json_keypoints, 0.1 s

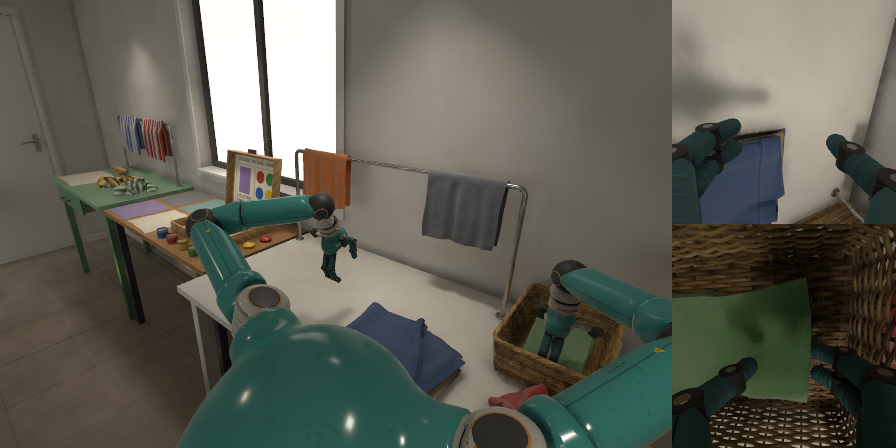R 625 -205 66, 13 0 -99, -99 1 -13, 49, tips 0 -34 146, 12 33 146, -12 33 147. L 483 343 182, 42 1 -91, 91 0 42, 79, tips 0 49 145, 12 -48 146, -12 -48 146. Base. Camera -268 -280 695, 70 61 -36, 66 -75 0
{"right": {"points": [609.9, -204.7, 185.5, 659.5, -205.0, 70.8, 590.6, -204.6, 62.1], "thumb": [0.0, -33.8, 145.5], "index": [11.5, 33.0, 146.5], "middle": [-11.5, 32.6, 146.6]}, "left": {"points": [432.2, 341.8, 291.0, 527.7, 342.5, 203.0, 437.4, 342.8, 161.2], "thumb": [0.0, 48.8, 145.4], "index": [11.5, -47.8, 146.4], "middle": [-11.5, -47.7, 146.3]}, "base": [0.0, 0.0, 0.000]}

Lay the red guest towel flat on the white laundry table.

{"right": {"points": [609.2, -205.6, 200.7, 657.4, -206.0, 85.4, 588.4, -205.6, 77.5], "thumb": [0.0, -33.9, 145.5], "index": [11.5, 33.1, 146.4]}, "left": {"points": [432.1, 341.8, 291.0, 528.1, 342.4, 203.2, 436.9, 342.7, 161.0], "thumb": [0.0, 49.5, 145.4], "index": [11.5, -48.2, 146.4], "middle": [-11.5, -48.1, 146.3]}, "base": [-0.1, 0.2, 0.000]}
